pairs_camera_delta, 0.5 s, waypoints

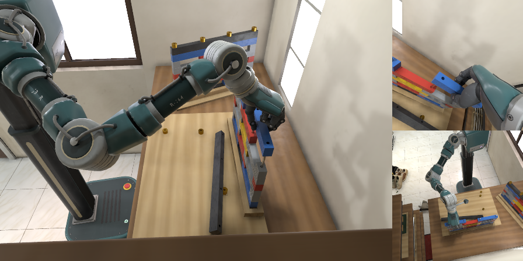R 168 -12 646, 3 73 68, 100 -2 -2, 17, tips 15 30 124, 24 62 126, 6 63 125, -10 43 56, -22 42 51. Base. Camera 743, -2 -72 -70

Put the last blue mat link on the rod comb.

position x=+0 y=+5 z=+5 grip=-14 thumb thumb_x=+2 thumb_y=+17 thumb_z=-5 index index_x=-2 index_y=-10 index_z=-3 middle middle_x=+0 middle_y=-7 middle_z=-3 ring ring_x=+0 ring_y=-1 ring_z=+0 little little_x=+0 little_y=+0 little_z=+0 | base forward=+0 left=+0 turn_left=+0.0
